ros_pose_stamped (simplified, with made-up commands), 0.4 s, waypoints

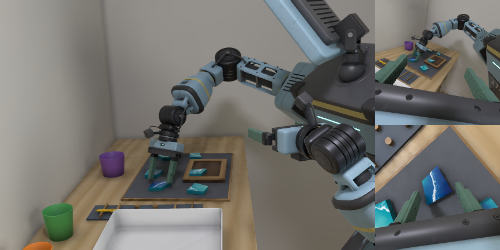R 575 -373 40, 35 24 -91, 57 -82 0, 66. L 432 111 299, 0 -100 -7, -100 0 -2, 110. Base. Camera 930 927 567, -32 -91 -25, -94 35 -5
right_pose: {position: {x: 0.5748, y: -0.3735, z: 0.0404}, orientation: {x: -0.932, y: -0.291, z: -0.205, w: 0.064}}
right_gripper: {position: 0.0663}
left_pose: {position: {x: 0.4321, y: 0.1112, z: 0.2988}, orientation: {x: 0.513, y: -0.522, z: 0.486, w: 0.478}}
left_gripper: {position: 0.1100}
base: {forward: 0.0000, left: 0.0000, turn_left: 0.000}

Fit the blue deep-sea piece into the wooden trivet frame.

right_pose: {position: {x: 0.5746, y: -0.3732, z: 0.0326}, orientation: {x: -0.932, y: -0.291, z: -0.205, w: 0.063}}
left_pose: {position: {x: 0.4322, y: 0.1114, z: 0.2988}, orientation: {x: 0.513, y: -0.521, z: 0.486, w: 0.478}}
base: {forward: -0.0002, left: 0.0002, turn_left: 0.000}
